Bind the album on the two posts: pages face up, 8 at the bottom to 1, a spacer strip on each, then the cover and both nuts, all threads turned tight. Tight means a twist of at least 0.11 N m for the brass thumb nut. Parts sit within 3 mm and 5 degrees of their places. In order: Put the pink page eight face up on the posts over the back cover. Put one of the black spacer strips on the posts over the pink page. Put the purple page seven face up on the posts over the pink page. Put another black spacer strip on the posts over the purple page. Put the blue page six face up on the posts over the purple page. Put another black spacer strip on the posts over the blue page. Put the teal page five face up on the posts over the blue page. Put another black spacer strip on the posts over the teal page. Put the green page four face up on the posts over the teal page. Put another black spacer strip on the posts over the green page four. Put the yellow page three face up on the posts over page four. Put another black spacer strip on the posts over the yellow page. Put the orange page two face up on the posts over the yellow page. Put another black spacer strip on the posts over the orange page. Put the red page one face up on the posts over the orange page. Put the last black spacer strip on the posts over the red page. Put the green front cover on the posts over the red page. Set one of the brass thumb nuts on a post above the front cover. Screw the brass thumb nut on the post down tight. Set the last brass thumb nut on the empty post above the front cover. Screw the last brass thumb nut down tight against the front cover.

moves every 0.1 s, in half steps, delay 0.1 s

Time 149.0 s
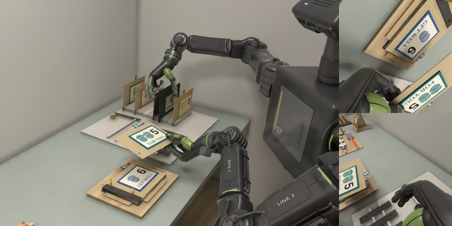C525 R508622550525583450405512473060t515509624i524584626m506584625r490541566l479540559e593585585 L513637494418489556510401495000t515460624i523445625m506446625r490458557l478459551e552638397

R505526491526456530500 L480528451506484476500e479476467
R507526490526456530500 L485534461503494491500t500492498m500502499l500500501e493492463
R507526493526456530500 L492524476
R508526494526456530500
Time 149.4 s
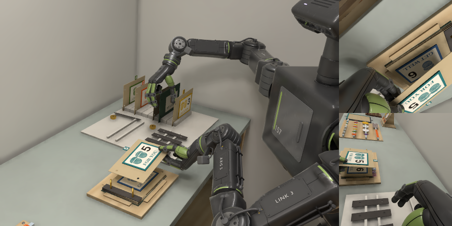C525 R508629549517595475417501444060t515509624i524584626m506584625r490540566l478539560e593586585 L509644484412501547494401491000t515460625i523445625m506446625r490458557l478459552e550635390

R508528494526456530500
R510532493526456530500
R510540493525458529500
R508550494521464525500
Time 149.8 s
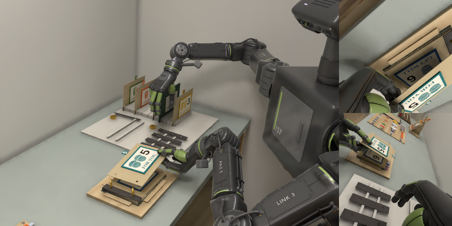C525 R509637549499600498440498420060t515509624i524584626m506584625r490540566l478539560e594586585 L509644484412501547495401491000t515460625i523445625m506445625r490458557l478459552e550635390

R504556496513478515500
R503554497
R503530497
R503508500
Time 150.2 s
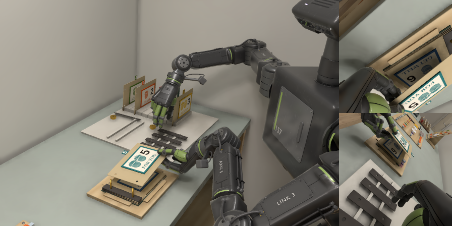C525 R509648549490599506452501412060t515509624i524584626m506584625r490540566l478539560e594586585 L509644484412501547495401491000t515460625i523445625m506445625r490458557l478459552e550635390

hold
hold
hold
Rt500498500i499503500m500495499
Rt500491501i497510501m499479490
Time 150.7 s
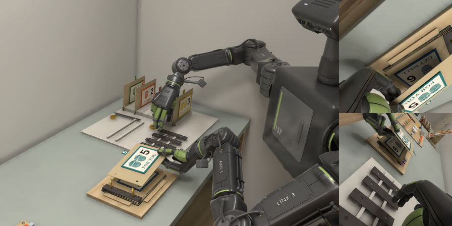C525 R509649549490599506452500412060t515509624i523584626m506584625r490540566l478539560e594586585 L509644484412501547495401491000t515460625i523445625m506445625r490458557l478459552e550635390

Rt500484500i494516500m499466472
Rt500482498i494516498m500468457
Ri495510497m501481466
hold
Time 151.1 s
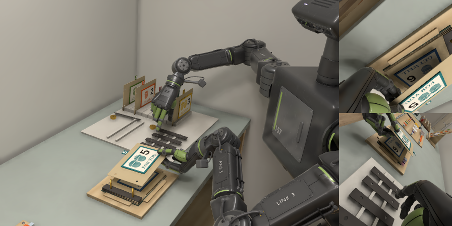C525 R509649549490599506452500412068t515492624i517602625m506547588r490540566l478539560e594586585 L509644484412501547495401491000t515460625i523445625m506445625r490458557l478459552e550635390

Rm500498493
Rt500499500m501500495
Rm501500496
hold
